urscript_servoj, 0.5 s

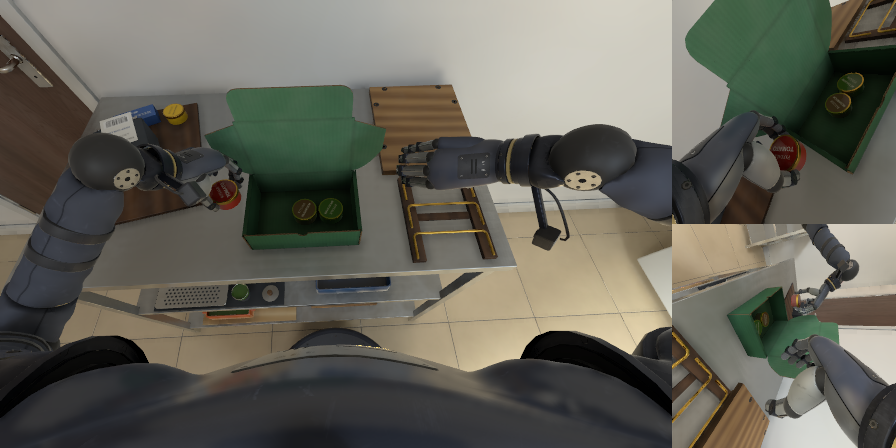R joints 53 78 -63 139 75 -36 -51, 425 -170 193, 66 9 -74, -13 99 0, 68, tips 15 5 124, 21 88 125, 4 88 125, -12 89 122, -28 91 109. L joints 11 44 -11 133 47 -86 13, 429 222 125, 0 0 -100, -89 45 0, 49, tips 15 -14 124, 24 -78 125, 6 -78 125, -10 -43 56, -22 -41 51. Torso joints 797. Base. Head -1 62. Camera 113 0 589, 46 0 -89, -1 -100 0
servoj([0.9334, 1.3632, -1.0957, 2.4191, 1.3058, -0.6311, -0.8959]) # right
rq_move(75) # right
set_thumb([0.015, 0.005, 0.124]) # right
set_index([0.021, 0.088, 0.125]) # right
set_middle([0.004, 0.088, 0.125]) # right
set_ring([-0.012, 0.089, 0.122]) # right
set_little([-0.028, 0.091, 0.109]) # right
servoj([0.1875, 0.7665, -0.1860, 2.3290, 0.8141, -1.5030, 0.2295]) # left
rq_move(126) # left
set_thumb([0.015, -0.014, 0.124]) # left
set_index([0.024, -0.078, 0.125]) # left
set_middle([0.006, -0.078, 0.125]) # left
set_ring([-0.010, -0.043, 0.056]) # left
set_little([-0.022, -0.041, 0.051]) # left
set_torso([0.797])
set_base([0.000, 0.000, 0.0000])
set_head([-0.0101, 1.0884])

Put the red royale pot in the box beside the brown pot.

servoj([0.9329, 1.3606, -1.0962, 2.4193, 1.3012, -0.6317, -0.8927]) # right
rq_move(74) # right
set_thumb([0.015, 0.006, 0.125]) # right
set_middle([0.004, 0.089, 0.125]) # right
set_ring([-0.013, 0.089, 0.122]) # right
set_little([-0.028, 0.090, 0.108]) # right
servoj([0.3473, 0.5175, -0.5068, 2.3150, 0.4325, -1.6728, 0.4959]) # left
rq_move(166) # left
set_thumb([0.016, -0.040, 0.119]) # left
set_index([0.022, -0.064, 0.123]) # left
set_middle([0.006, -0.066, 0.122]) # left
set_ring([-0.011, -0.042, 0.056]) # left
set_little([-0.021, -0.040, 0.052]) # left
set_base([0.000, 0.000, 0.0001])
